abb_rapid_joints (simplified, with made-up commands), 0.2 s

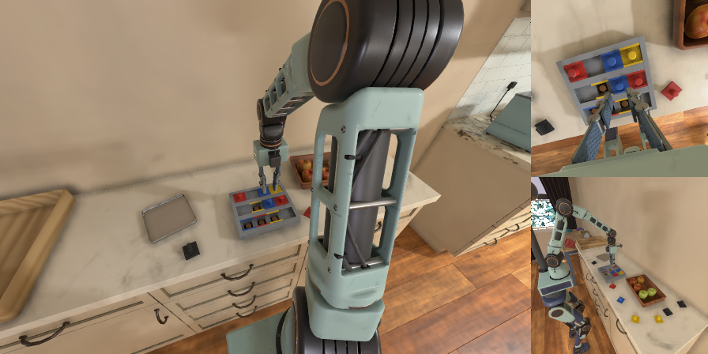R joints 20 18 16 110 -6 52 -1, 467 -54 134, 1 0 -100, 0 -100 0, 30. Torso joints 395. Base. Camera -1 110 637, 70 -22 -68, -30 -95 0
MoveAbsJ [20.5,18.2,15.8,110.3,-6.2,51.9,-1.4], v10, fine, tool0;
g_MoveTo 29.5;
Set_torso [394.7];
Set_base [0.0,0.0,0.0];

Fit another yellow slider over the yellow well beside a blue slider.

MoveAbsJ [20.5,18.2,15.8,110.3,-6.1,51.9,-1.5], v10, fine, tool0;
Set_base [0.0,-6.3,0.0];
